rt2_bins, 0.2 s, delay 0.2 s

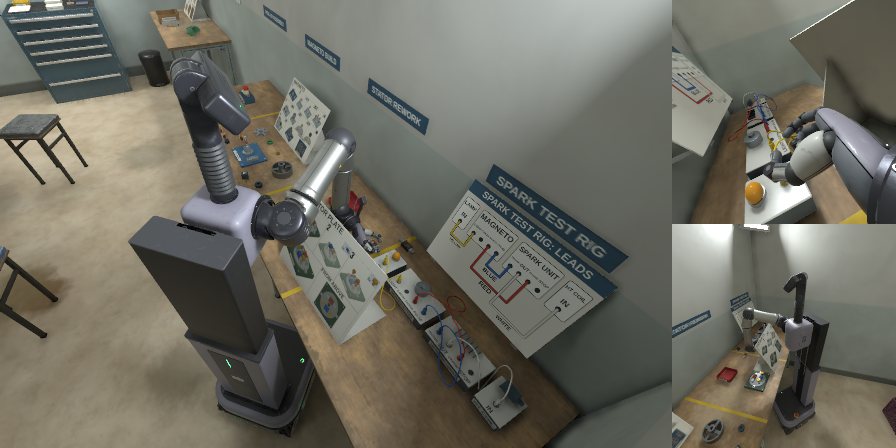R 284 -393 140, 9 -92 -38, -99 -11 2, 13, tips 14 21 90, 14 57 92, 5 37 62, -8 34 56. Base. Camera -432 -428 986, 66 19 -73, 30 -95 3

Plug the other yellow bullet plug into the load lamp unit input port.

0 127 133 152 128 128 128 214 128 128 128 128 128 128 128 128 128 128 128 128 128 128 128
